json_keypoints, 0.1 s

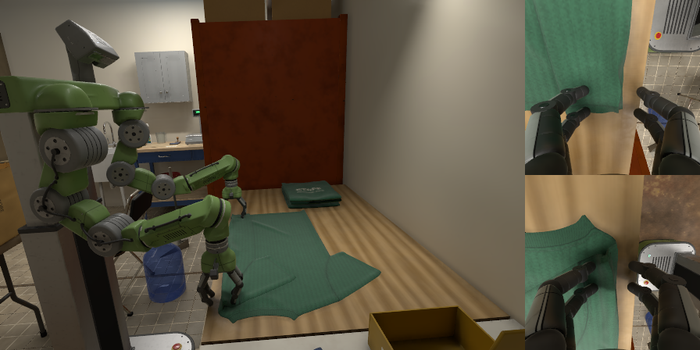R 434 -270 18, 0 0 -100, -100 1 0, 46, tips 19 -31 147, 18 31 146, -18 31 147, -18 -31 146. L 444 314 20, 1 0 -100, -100 1 -1, 67, tips 18 42 147, 18 -41 146, -18 -42 147, -18 42 147. Base. Camera 529 -935 533, 5 97 -25, 100 -6 -5
{"right": {"points": [433.2, -269.5, 138.4, 466.5, -270.0, 18.5, 400.6, -269.3, 18.3], "thumb": [18.5, -31.1, 146.9], "index": [18.4, 30.8, 146.2], "middle": [-18.4, 30.7, 146.8], "ring": [-18.4, -30.7, 146.4]}, "left": {"points": [443.1, 314.0, 139.8, 400.4, 314.4, 19.5, 487.4, 313.5, 20.1], "thumb": [18.3, 41.6, 146.7], "index": [18.4, -41.4, 146.1], "middle": [-18.4, -42.2, 147.1], "ring": [-18.4, 41.7, 146.5]}, "base": [0.0, 0.0, 0.000]}

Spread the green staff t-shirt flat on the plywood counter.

{"right": {"points": [434.4, -269.3, 142.8, 464.8, -269.9, 22.8, 404.1, -269.2, 22.8], "thumb": [18.5, -27.1, 145.9], "index": [18.4, 26.8, 146.2], "middle": [-18.4, 25.7, 145.8], "ring": [-18.4, -26.7, 146.4]}, "left": {"points": [444.4, 313.2, 143.1, 403.9, 313.4, 23.0, 486.0, 312.6, 23.3], "thumb": [18.3, 39.6, 146.7], "index": [18.4, -37.4, 146.1], "middle": [-18.4, -39.2, 146.1], "ring": [-18.4, 38.7, 146.5]}}
